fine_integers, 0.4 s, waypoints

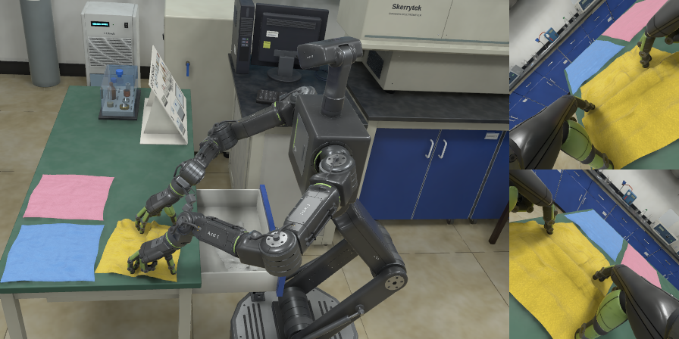R 536 45 813, 1 1 -100, 99 12 1, 96, tips 15 -8 124, 24 100 125, 6 107 125, -10 40 66, -21 39 59. L 545 236 813, 1 -1 -100, -99 12 -1, 96, tips 15 9 124, 23 -103 125, 6 -107 124, -10 -40 66, -22 -39 60. Base. Camera 494 1369 1918, -16 -82 -55, -99 13 9
53589,4500,81347,20768,23525,154,9600,1494,-797,12395,2389,10031,12509,587,10655,12466,-1000,4000,6577,-2127,3912,5943,54499,23594,81340,-20861,23452,-145,9600,1486,918,12388,2328,-10277,12528,601,-10704,12449,-995,-4031,6583,-2151,-3879,5960,0,0,0

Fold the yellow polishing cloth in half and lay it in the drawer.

52639,4475,80977,20762,23582,73,8996,1503,-451,12478,2397,10046,12506,657,9894,12498,-1025,3934,6502,-2088,3949,5910,53526,23645,81032,-20894,23486,-40,9600,1502,1017,12400,2300,-10381,12498,699,-9985,12556,-998,-4038,6589,-2127,-3877,5969,9,5,-1
